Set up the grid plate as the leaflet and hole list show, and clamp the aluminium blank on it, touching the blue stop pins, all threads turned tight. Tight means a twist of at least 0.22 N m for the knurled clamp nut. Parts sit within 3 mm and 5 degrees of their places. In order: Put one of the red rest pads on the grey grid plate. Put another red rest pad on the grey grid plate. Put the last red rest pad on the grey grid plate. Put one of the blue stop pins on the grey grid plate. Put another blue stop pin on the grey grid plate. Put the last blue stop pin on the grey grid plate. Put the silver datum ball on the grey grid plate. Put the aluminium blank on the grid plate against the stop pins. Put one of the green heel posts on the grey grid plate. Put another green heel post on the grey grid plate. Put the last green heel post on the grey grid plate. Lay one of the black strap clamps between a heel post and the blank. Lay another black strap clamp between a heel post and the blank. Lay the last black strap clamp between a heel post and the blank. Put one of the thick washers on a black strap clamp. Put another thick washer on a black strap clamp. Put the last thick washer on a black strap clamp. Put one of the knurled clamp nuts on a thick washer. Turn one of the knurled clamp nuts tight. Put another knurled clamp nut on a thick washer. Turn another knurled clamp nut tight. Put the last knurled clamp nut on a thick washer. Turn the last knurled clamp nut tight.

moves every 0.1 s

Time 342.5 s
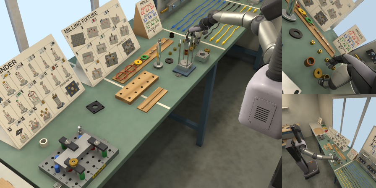C540 R569732630500600500418500557039t512513604i520565605m505566605r492534555e628668559

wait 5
R499498498
hold
hold
hold
R499503498
R498509497
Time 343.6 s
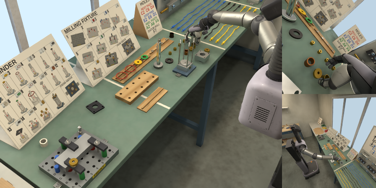C540 R568732630500600500418500557039t512513604i520565605m505566605r492534555e628668559

R498517497
R498523497
R499521498
R500516498
